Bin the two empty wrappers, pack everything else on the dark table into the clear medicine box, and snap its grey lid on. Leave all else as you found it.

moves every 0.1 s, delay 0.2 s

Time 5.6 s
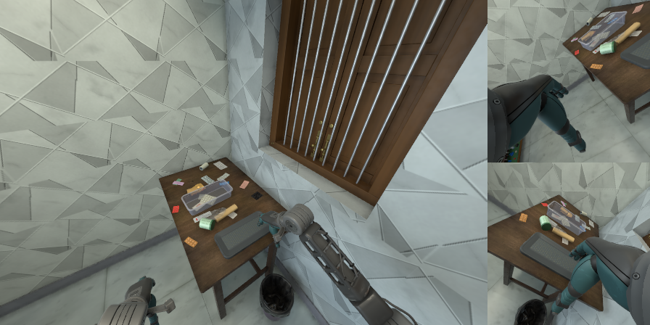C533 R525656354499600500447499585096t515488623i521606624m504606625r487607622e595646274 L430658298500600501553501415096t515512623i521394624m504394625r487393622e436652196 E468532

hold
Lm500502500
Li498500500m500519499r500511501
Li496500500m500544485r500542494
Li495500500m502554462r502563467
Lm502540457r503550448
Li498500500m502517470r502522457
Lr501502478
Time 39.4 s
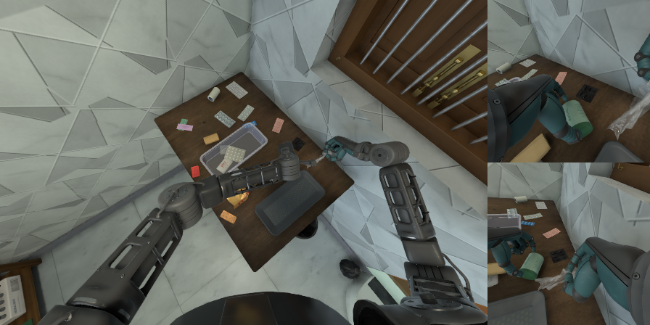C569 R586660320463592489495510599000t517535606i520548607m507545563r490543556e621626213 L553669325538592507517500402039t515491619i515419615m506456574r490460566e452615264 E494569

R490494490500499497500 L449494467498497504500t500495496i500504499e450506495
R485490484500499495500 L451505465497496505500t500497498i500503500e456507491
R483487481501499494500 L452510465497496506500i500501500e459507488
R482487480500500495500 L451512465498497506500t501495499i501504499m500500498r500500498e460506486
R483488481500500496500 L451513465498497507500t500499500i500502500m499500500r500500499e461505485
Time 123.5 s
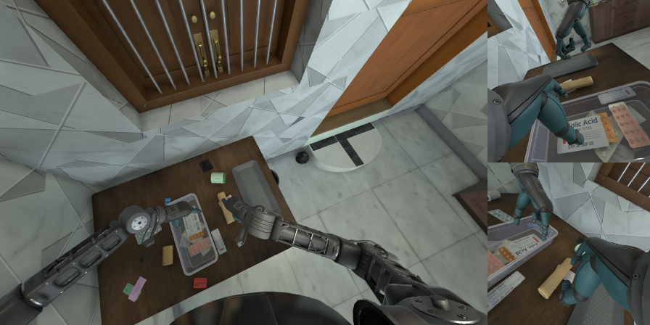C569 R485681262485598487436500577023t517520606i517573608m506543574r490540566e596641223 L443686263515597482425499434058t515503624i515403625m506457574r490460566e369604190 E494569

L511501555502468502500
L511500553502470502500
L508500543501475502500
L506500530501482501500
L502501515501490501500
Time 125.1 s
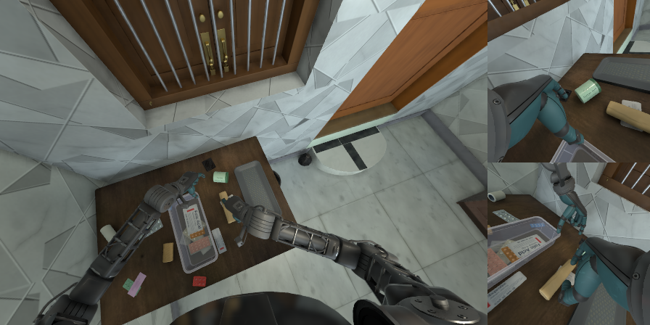C569 R485681262485598487436500577023t517520606i517573608m506543574r490540566e596641225 L449686293519598495475500403058t515503624i515403625m506457574r490460566e389630191 E494569

B501489570
B501489576
B501488581
B500488584
B499487586
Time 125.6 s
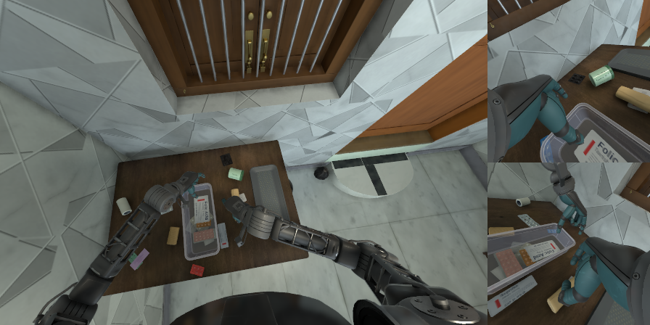C569 R485681262485598487436500577023t517520606i517573608m506543574r490540566e596641223 L449686293520598495475500403058t515503624i515403625m506457574r490460566e389630193 E494569

B499487586
B498487585
B497488583
B496489579
B496490573
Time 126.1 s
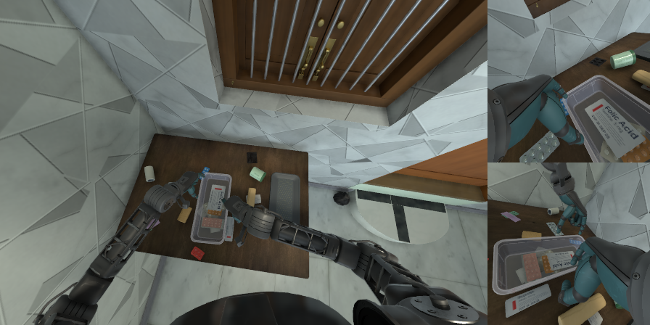C569 R485681262485598487436500577023t517520606i517573608m506543574r490540566e596641225 L449686293520598495475500403058t515503624i515403625m506457574r490460566e390630189 E494569

B496491565
B497493557
B497494547
B497496537
B498497527
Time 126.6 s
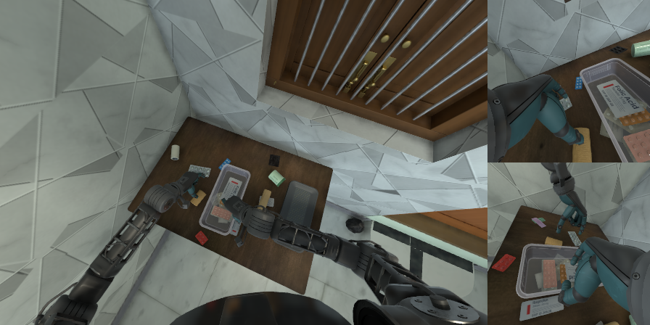C569 R485681262485598487436500577023t517520606i517573608m506543574r490540566e596641223 L449686293520598495475500403058t515503624i515403625m506457574r490460566e389630193 E494569

B499498516
hold
hold
hold
hold
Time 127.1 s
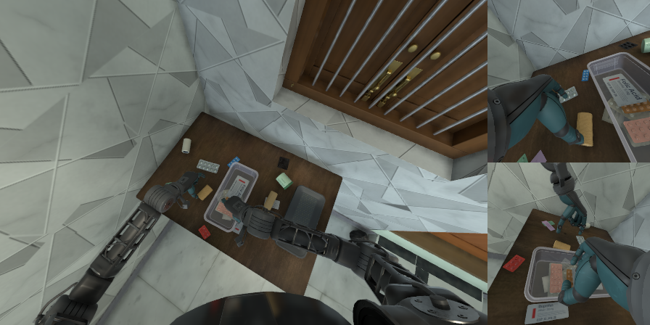C569 R485681262485598487436500577023t517520606i517573608m506543574r490540566e596641223 L449686293520598495475500403058t515503624i515403625m506457574r490460566e389630193 E494569

R507500507500499500500t499497501i499505500
R515501514500497500500t498491506i498510507
R527501527501494499500
R536502536501492499500
R543502542501490499500t500497502
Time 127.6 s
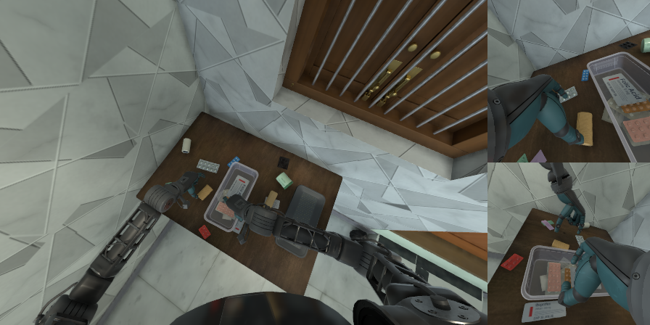C569 R491681267486598487433500574035t515513611i515582614m506543574r490540566e601638227 L449686293520598495475500403058t515503624i515403625m506457574r490460566e389630193 E494569

R546502544500489499500
R547501545500489499500
R546501546500490499500
R546502545501490499500
R546503544501490499500
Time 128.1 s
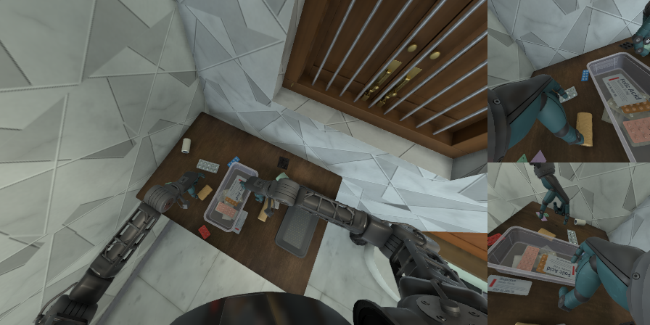C569 R511682287490598486422501562038t515510613i514583615m506543574r490540566e617623239 L449686293520598495475500403058t515503624i515403625m506457574r490460566e389630193 E494569

R546503544500490499500
R545502544500489499500
R545502544500489499500
R545503543501489499500
R543507541501489499500
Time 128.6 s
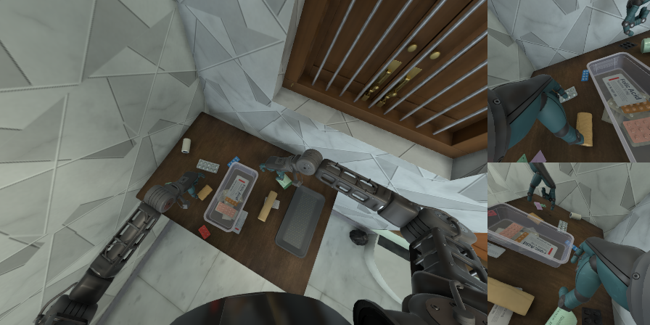C569 R536683312495599485411502546038t515510613i514583615m506543574r490540566e622613247 L449686293519598495475500403058t515503624i515403625m506457574r490460566e389630193 E494569

R538513537501490499500
R526525525500493499500
R515534514
R506536504
R502528501
